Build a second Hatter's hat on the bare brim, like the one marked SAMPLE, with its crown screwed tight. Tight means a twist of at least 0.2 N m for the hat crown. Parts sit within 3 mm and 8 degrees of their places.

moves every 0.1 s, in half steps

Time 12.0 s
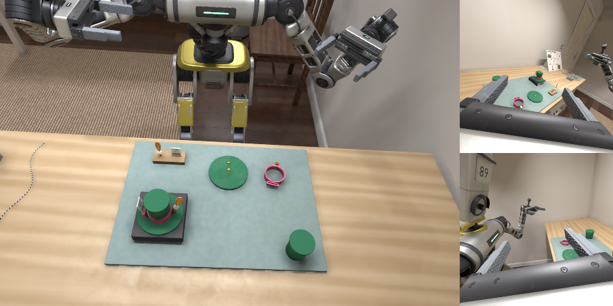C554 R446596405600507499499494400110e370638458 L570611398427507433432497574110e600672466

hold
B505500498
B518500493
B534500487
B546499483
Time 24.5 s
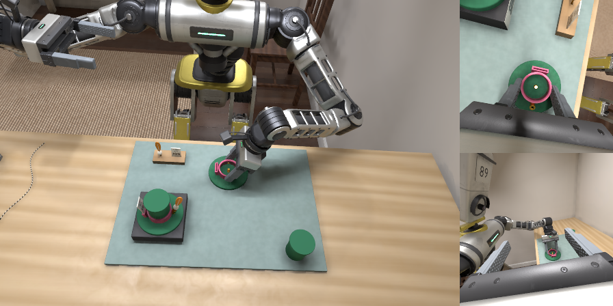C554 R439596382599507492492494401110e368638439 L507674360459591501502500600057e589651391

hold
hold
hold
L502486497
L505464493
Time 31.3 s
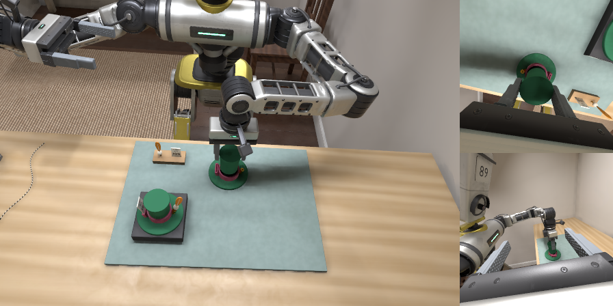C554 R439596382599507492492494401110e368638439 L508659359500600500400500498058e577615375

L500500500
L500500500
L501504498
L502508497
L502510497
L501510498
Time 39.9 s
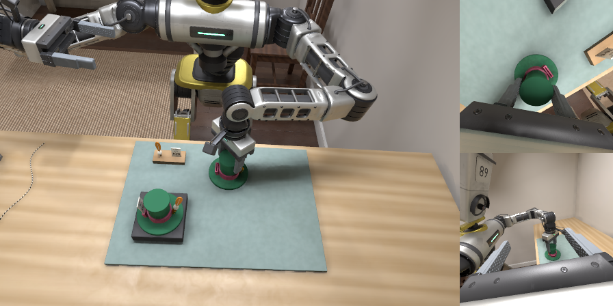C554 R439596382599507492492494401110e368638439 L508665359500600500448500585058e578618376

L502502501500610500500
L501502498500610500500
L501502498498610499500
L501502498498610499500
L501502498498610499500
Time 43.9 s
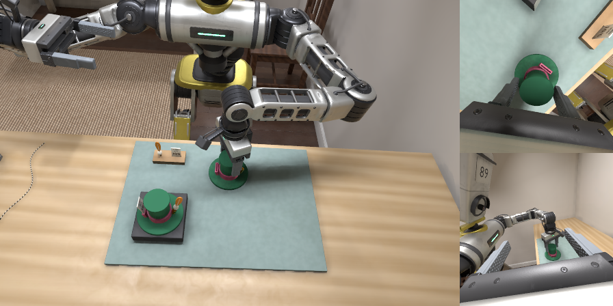C554 R439596382599507492492494401110e368638439 L508665359500600500454500589069e578619376

L500500500500388500500
L500500500500390500500
L500502500500390500500
L500500500500390500500
L500500500500390500500
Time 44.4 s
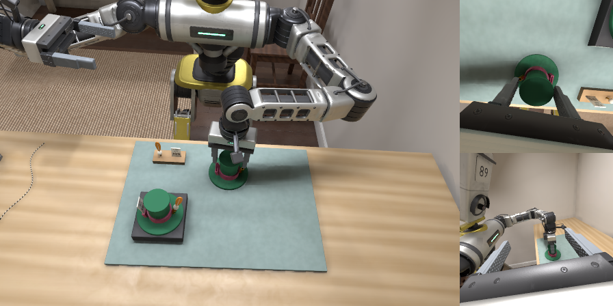C554 R439596382599507492492494401110e368638439 L508665359500600500401500516069e578619376

L500500500500390500500
L500500500500390500500
L500500500500390500500
L500500500500390500500
L500500500500390500500e500496500
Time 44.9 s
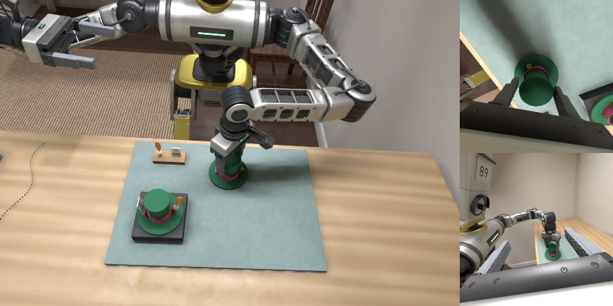C554 R439596382599507492492494401110e368638439 L508665359500600500443500418069e578619376

L500500500500398500460
L500500500500434500460
L500500500500474500490
L500500500500496500490
L500500500500510500490
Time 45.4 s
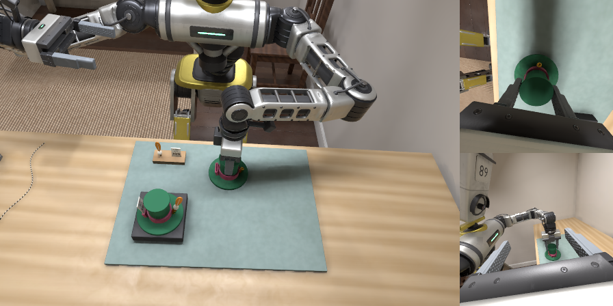C554 R439596382599507492492494401110e368638440 L508665359500600500490500401058e578619376

L500500500500548500500
L500500500500588500500
L500500500500606500500
L500500500500610500500
L500500500500610500500
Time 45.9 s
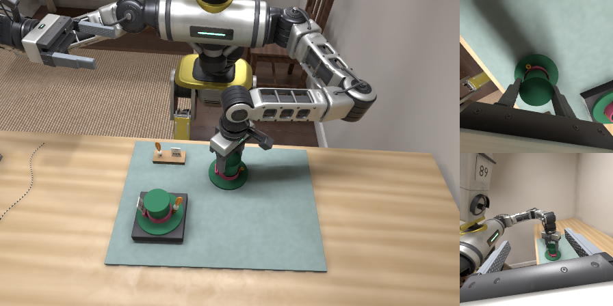C554 R439596382599507492492494401110e368638440 L508665359500600500425500434058e578619376

L500500500500610500500
L502500501500610500500
R501502498500500503493 L502500501500610500500
R507518497500500510500 L500500500500610500500
R515536493502498518490 L500500500500610500500
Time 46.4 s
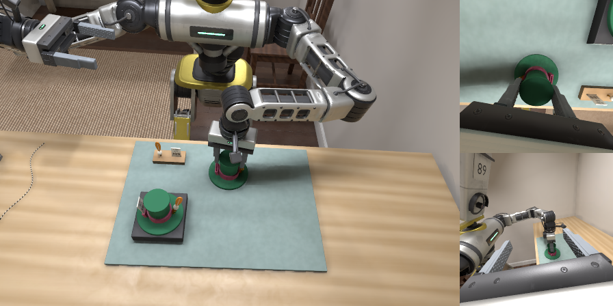C554 R440597381599510492492494401103e368637440 L508665359500600500404500529058e578619376

R520550489503498527500 L500500500500610500500
R522558486504498532490 L500500500500612500500
R524564487503498537500 L500500500500612500500e503490500
R525566486505498538489 L500500500500610500500
R523566485505500538500 L500500500500610500500
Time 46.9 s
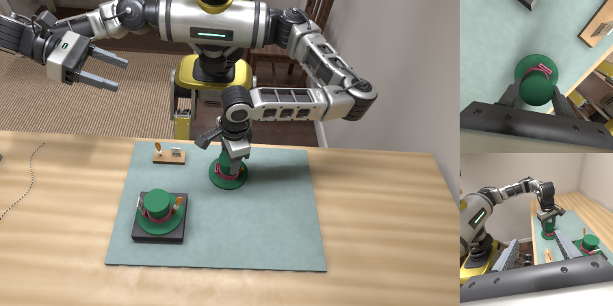C554 R446613378592539495496496400072e368633433 L508665359500600500476500597058e578618376

R523564485503500537489 L500500500500610500500
R522566486503498537500 L500500500500610500500
R522566486505498538490 L500500500500610500500
R520564485505498538500 L500500500500610500500
R519562487503498537491 L500500500500610500500
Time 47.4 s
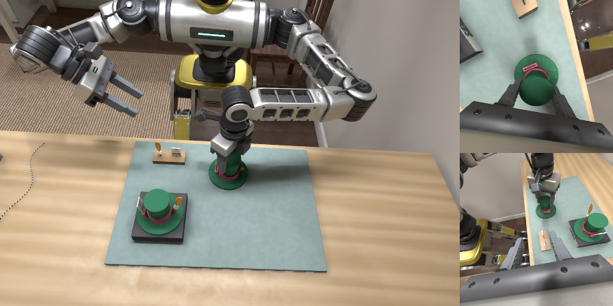C554 R452631374573568499499499400051e373634420 L508665360500600500570500571058e578618376

R519562487503498537500 L500500500500610500500
R521564488503498537492 L500500500500612500500
R521568488505498535500 L500500500500612500500
R518568488504498532494 L500500500500610500500
R514558490501500523500 L500500500500610500500
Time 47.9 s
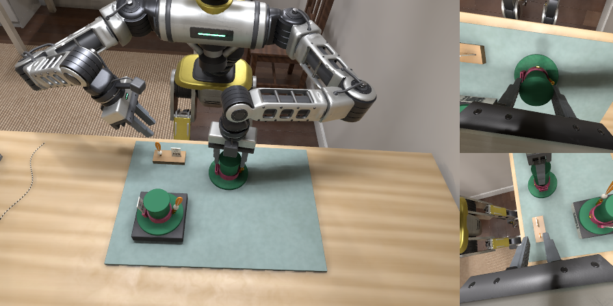C554 R457649371547588503501503400028e381635406 L508666360500600500597500477058e578619376

R511544495499500512500 L500500500500610500500
R506526499499500504500 L500500500500610500500
R503510500 L500500500500602500500e500492500
R500502500 L500500500500566500500
hold
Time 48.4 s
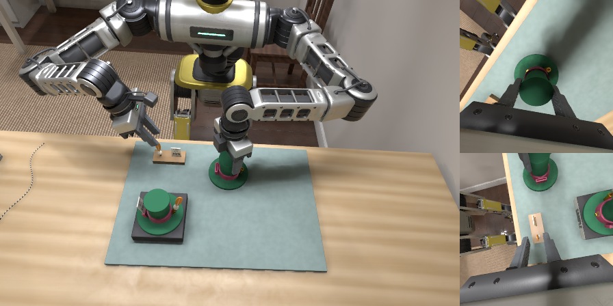C554 R459655370542591503501503400028e383637405 L508666359500600500543500410058e578618376

hold
hold
L500500500500500500515
R500500500 L500500500500500500511
hold
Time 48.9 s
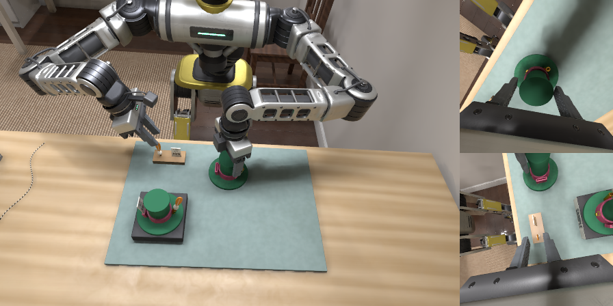C554 R459655370542591503501503400028e383637405 L508666359500600500542500409069e578618376

hold
L500500500500476500500
L500500500500434500500
L500500500500404500500
L500500500500392500500
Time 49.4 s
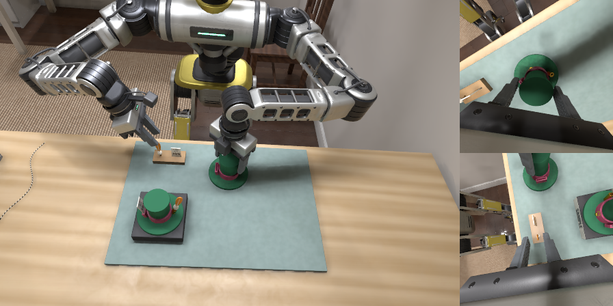C554 R459655370542591503501503400028e383637405 L508666359500600500581500442069e578618376

L500500500500392500500
L500500500500392500500
L500500500500392500500
L500502500500392500500
L500502500500392500500
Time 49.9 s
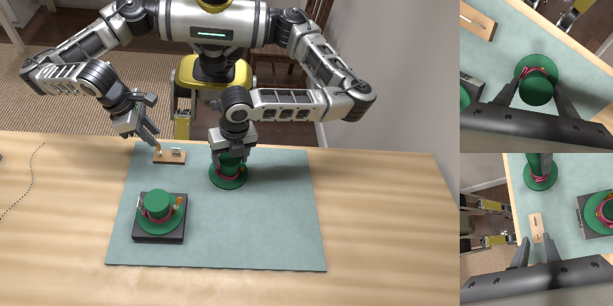C554 R459655370542591503501503400028e383637405 L508666359500600500593500538069e578619376

L500500500499392502500
L500498500499392502500
L500500500500392500500e504494501
L500500500502392501500
L500500500500392500500
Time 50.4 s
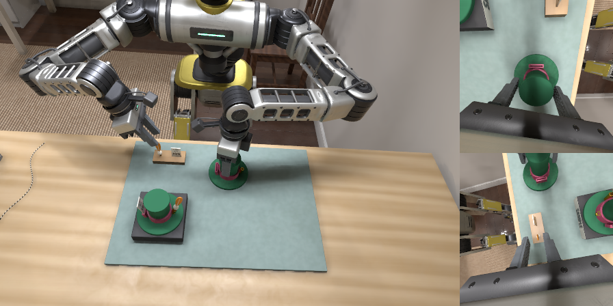C554 R459655370542591503501503400028e383637405 L508666359500600500518500598069e578618376

L500500500500392500500
L500500500500392500500
L500500500500392500500
L500500500500392500500
L500500500500392500500
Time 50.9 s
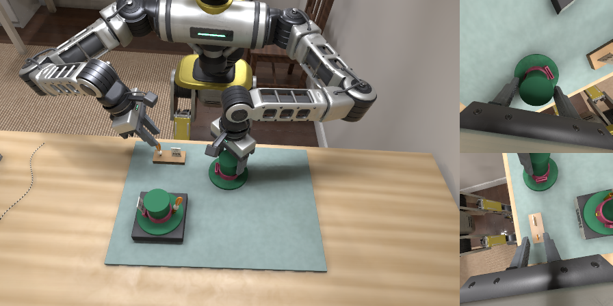C554 R459655370542591503501503400028e383637405 L508666359500600500426500568069e578619376

L500500500500392500500
L500500500500392500500
L500500500500392500500
R502510501502502501500 L500500500500416500460
R504530501503506500500 L500500500500458500460
